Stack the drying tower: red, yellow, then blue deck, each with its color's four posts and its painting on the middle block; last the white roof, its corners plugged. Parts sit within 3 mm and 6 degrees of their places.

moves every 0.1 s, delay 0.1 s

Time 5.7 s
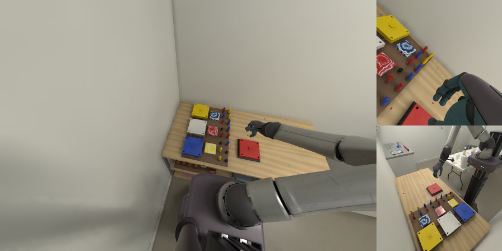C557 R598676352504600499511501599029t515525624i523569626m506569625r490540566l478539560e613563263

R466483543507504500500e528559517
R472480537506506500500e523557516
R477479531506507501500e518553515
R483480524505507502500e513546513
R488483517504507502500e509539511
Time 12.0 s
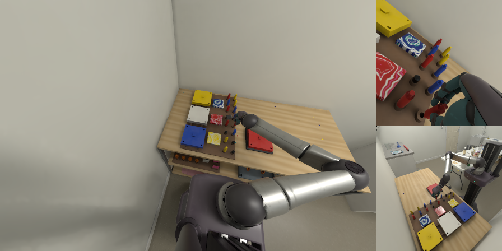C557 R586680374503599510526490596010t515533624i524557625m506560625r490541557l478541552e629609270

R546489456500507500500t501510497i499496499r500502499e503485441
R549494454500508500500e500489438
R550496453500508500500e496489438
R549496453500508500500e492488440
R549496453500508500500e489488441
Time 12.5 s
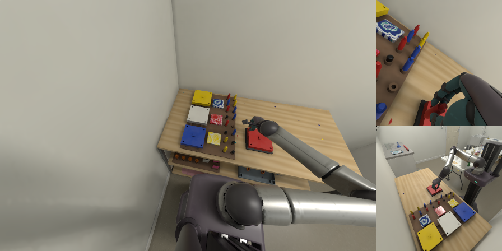C557 R605674357504599510536489593010t515533624i524557625m506560625r490543556l478542551e630603246

R549496452499508500500e486489443
R549498453499508500500
R549500454499508500500
R541506461500506500500
R528515472500504500500e491507475
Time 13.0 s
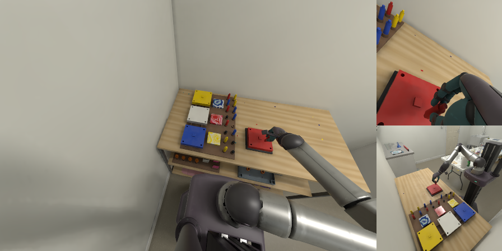C557 R626673337504600509546490588010t515533624i524557625m506560625r490543556l478542551e624598223

R515518485e497514486
R506513494500501499500e500512494
R502505498500501499500e501507498
Re500501500
hold
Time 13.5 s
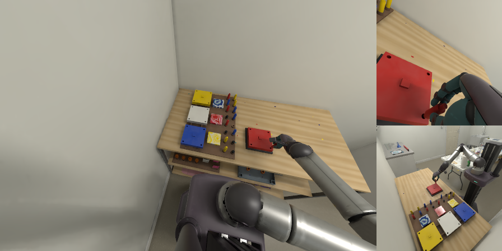C557 R634678330505599509550490586010t515533624i524557625m506560625r490543556l478542551e622600216

R498500500
hold
hold
R499501501
R499502502m500494497
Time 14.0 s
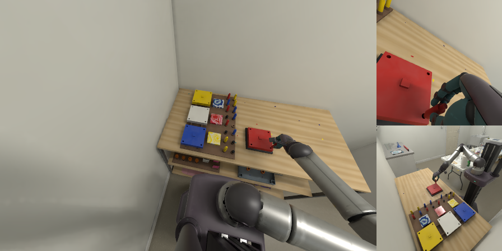C557 R634678330505599509550490586010t515533624i524557625m506560625r490543556l478542551e622600216

R499504502
R499504501
R499505500
R499506500
R499508500
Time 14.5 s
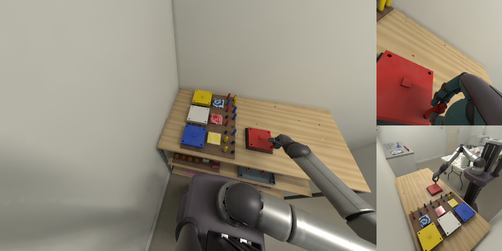C557 R634680330505599509550490586010t515533624i524557625m507559625r490543556l478542551e623602217

R499508500
R499506499
hold
hold
R499499500
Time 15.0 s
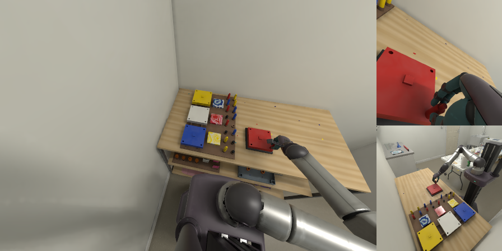C557 R634683330505599509550490586010t515533624i524557625m507559625r490543556l478542551e623604217

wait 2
R499499500
Rt500508498i499497499m500496498
Rt500503500i500499500m500499500
Rt500499500i500501500m500501500
Rt500497500i500503500m500503500
Rt500495500i500505500m500505500
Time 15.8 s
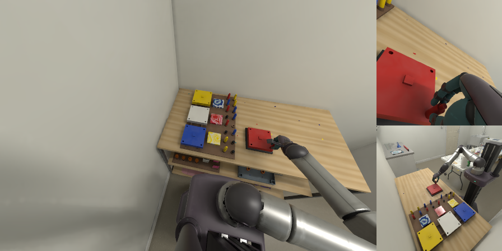C557 R634683330505599509550490586013t515532624i524558625m507561625r490543556l478542551e623604218

Rt500492500i500511500m500508500r500498504l501498502
Rt500495500i500509500m500506500r500499504l501497503
Rr500498507l500499504
Rl500499503
Rr500500504
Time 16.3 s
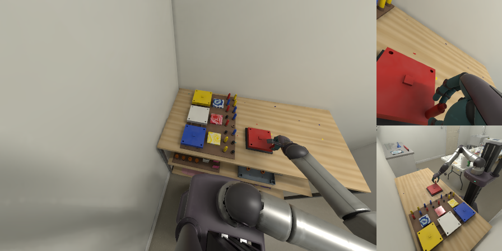C557 R634683330505599509550490586029t515525624i524569625m507569625r490541562l478540555e623604218

R499499500r500500502l500500502
R499496500r500500502e500500499
R499492500l501500502e499496497
R499484500r500500501l501500502e498489498
R497478501r500500501e497482500
R488472509500498500500l500500502e499479506
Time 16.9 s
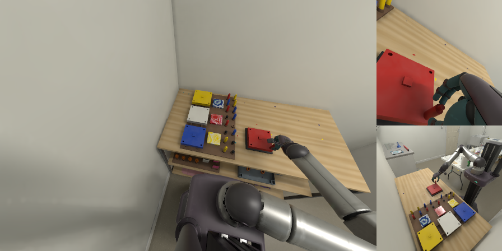C557 R634681330505599509550490586029t515525624i524569625m507569625r490540565l479539558e623603217

R476472518500497500500l500500501
R462480529500495500500
R453490535500494500500e513500537
R448498539500493500500e515508545
R447502540500492500500e515513549
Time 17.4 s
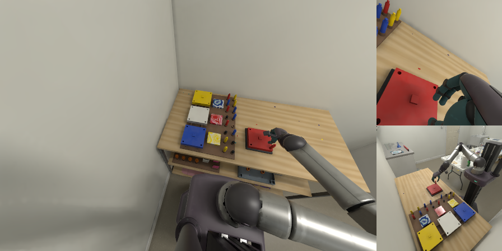C557 R624672339505599509546490588029t515525624i524569625m507569625r490540566l479539560e625597225

R446503541500492500500e513512555
R446503541500492500500e511513557
R446503540500493500500e508512558
R446503540501493500500e504513560
R446503540501493500500e500511561
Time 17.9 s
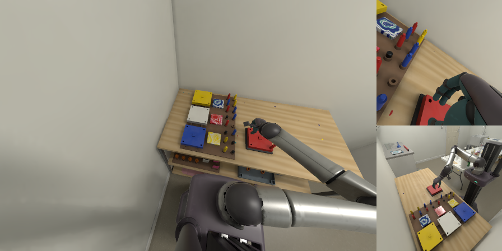C557 R601673356504600509536490593029t515525624i524569625m507569625r490540566l479539560e630602247

R447503540501492500500e494510564
R448504539500493500500e492510561
R451503536500493500500e488509558
R459503530500494500500e489508546
R469503522e490507535
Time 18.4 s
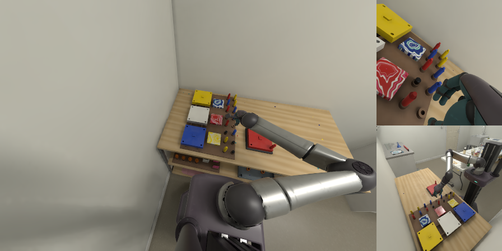C557 R579675373503600510526490596029t515525624i524569625m507569625r490540566l479539560e628606273

R482502512
R491501505501499500500
hold
hold
hold
